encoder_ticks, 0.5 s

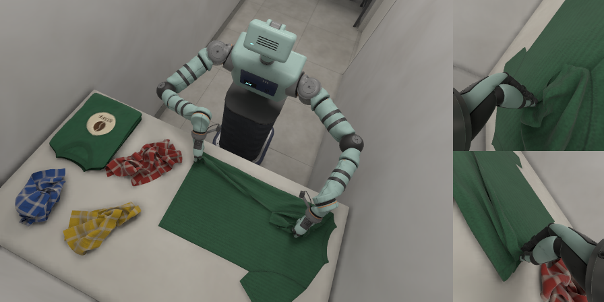R joints 72 46 -41 111 80 -108 85, 576 -96 856, 0 0 -100, 97 26 0, 0, tips 11 31 105, 18 41 105, 3 44 106. L joints 81 75 -61 70 105 -60 21, 690 403 856, 0 0 -100, -98 18 0, 0, tips 11 -38 105, 18 -37 104, 3 -43 108. Torso joints 128. Base. Camera 1007 123 1898, -44 -10 -89, -41 91 10
2868,2568,1587,3316,2959,817,3012,0,11,31,105,18,41,105,3,44,106,2974,2906,1351,2848,3245,1362,2283,0,11,-38,105,18,-37,104,3,-43,108,128,0,0,2048

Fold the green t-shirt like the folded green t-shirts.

2864,2564,1586,3309,2949,825,3003,0,18,71,81,14,17,91,4,29,98,2971,2894,1352,2831,3243,1367,2272,0,18,-76,81,14,-15,90,5,-25,96,128,0,0,2048
